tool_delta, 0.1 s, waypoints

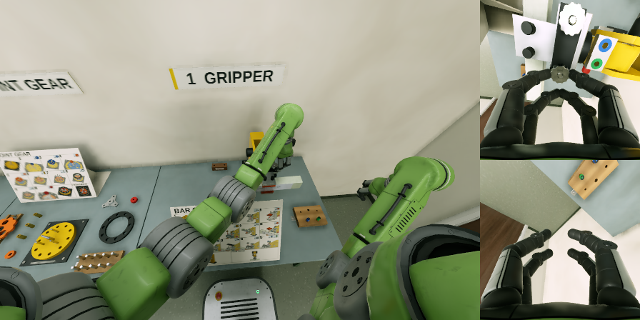R 487 546 285, 24 94 24, -71 0 71, 24, tips 19 -20 147, 18 20 147, -18 20 147, -18 -20 146. L 169 548 452, 6 100 5, -26 -3 97, 22, tips 19 19 145, 18 -20 145, -18 -5 146, -18 4 146. Base. Camera 1610, 0 76 65, 100 0 0

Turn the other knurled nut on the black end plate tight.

R501500499500500500501i500501499m500499500r500501500 L502494500503501534485t500469482i500544472m500543464r500457463 B500500500
